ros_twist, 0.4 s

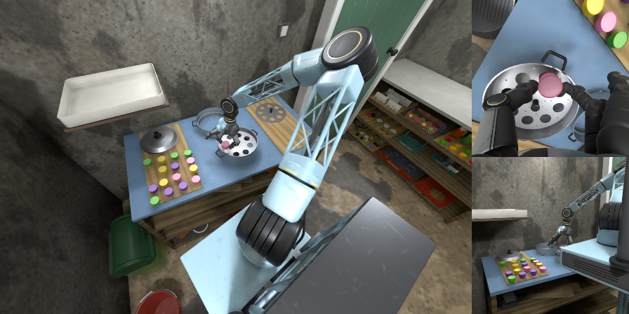R 582 -222 141, 9 12 -99, 91 38 13, 42, tips 0 -35 176, 30 110 168, 0 31 178, -30 111 168. Camera -2 157 925, 48 -37 -80, -61 -79 0

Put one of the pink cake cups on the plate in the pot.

twist: {linear: {x: -0.002, y: -0.021, z: -0.042}, angular: {x: 0.00, y: 0.00, z: 0.00}}
gripper: {position: 0.027}
thumb: {thumb_x: 0.000, thumb_y: 0.000, thumb_z: 0.000}
index: {index_x: 0.000, index_y: 0.000, index_z: 0.000}
middle: {middle_x: 0.000, middle_y: 0.000, middle_z: 0.000}
ring: {ring_x: 0.000, ring_y: 0.000, ring_z: 0.000}
